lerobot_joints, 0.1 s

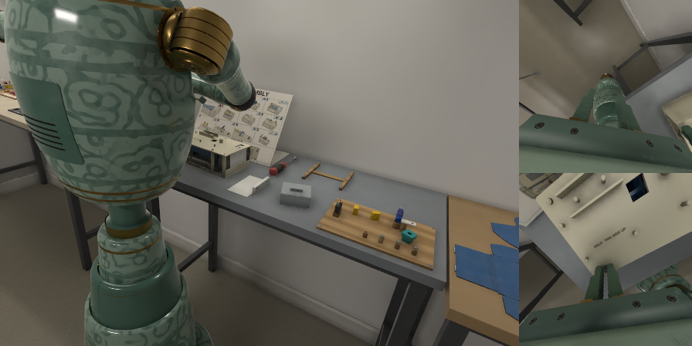R joints 64 -9 -85 81 99 -117 148, 347 121 963, 0 -1 -100, -37 -93 0, 9. L joints 99 98 -113 138 104 -94 107, 254 387 1023, 0 0 -100, 61 -79 0, 38. Torso joints 428. Base. Camera -461 -666 1332, 80 43 -42, 50 -86 7
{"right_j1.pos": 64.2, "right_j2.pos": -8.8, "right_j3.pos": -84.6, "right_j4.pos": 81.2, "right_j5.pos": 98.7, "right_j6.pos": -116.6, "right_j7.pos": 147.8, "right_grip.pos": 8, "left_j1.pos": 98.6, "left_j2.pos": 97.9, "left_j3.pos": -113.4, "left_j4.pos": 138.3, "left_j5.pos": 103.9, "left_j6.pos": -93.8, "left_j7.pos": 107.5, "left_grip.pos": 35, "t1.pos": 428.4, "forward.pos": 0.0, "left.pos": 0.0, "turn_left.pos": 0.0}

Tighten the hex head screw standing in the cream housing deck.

{"right_j1.pos": 64.2, "right_j2.pos": -8.9, "right_j3.pos": -84.6, "right_j4.pos": 80.9, "right_j5.pos": 98.5, "right_j6.pos": -116.6, "right_j7.pos": 147.4, "right_grip.pos": 0, "left_j1.pos": 98.6, "left_j2.pos": 97.9, "left_j3.pos": -113.4, "left_j4.pos": 138.2, "left_j5.pos": 103.9, "left_j6.pos": -93.7, "left_j7.pos": 107.5, "left_grip.pos": 35, "t1.pos": 428.4, "forward.pos": 0.0, "left.pos": 0.0, "turn_left.pos": 0.0}
